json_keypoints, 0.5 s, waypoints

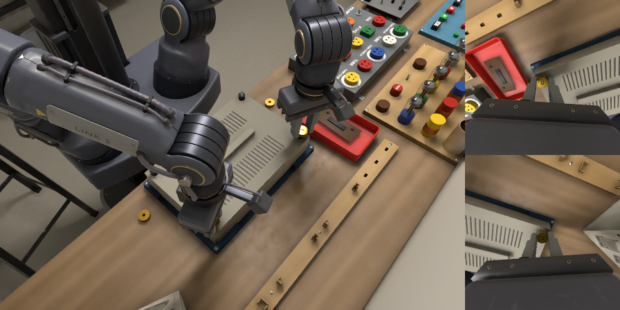R 472 -139 81, 0 0 -100, 39 -92 0, 22. L 474 131 82, 0 0 -100, -45 -89 0, 23. Base. Camera 664 -270 639, -39 39 -84, 74 67 -3
{"right": {"points": [471.8, -138.8, 201.1, 463.8, -119.4, 81.0, 480.5, -158.4, 81.1]}, "left": {"points": [473.6, 131.0, 201.6, 463.8, 111.9, 81.6, 483.3, 150.3, 81.7]}, "base": [0.0, 0.0, 0.000]}

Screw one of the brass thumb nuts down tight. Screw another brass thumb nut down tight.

{"right": {"points": [472.3, -138.3, 201.5, 485.4, -125.4, 81.4, 459.0, -151.8, 81.5]}, "left": {"points": [473.7, 131.3, 201.0, 455.0, 133.0, 81.0, 492.2, 129.7, 81.0]}}
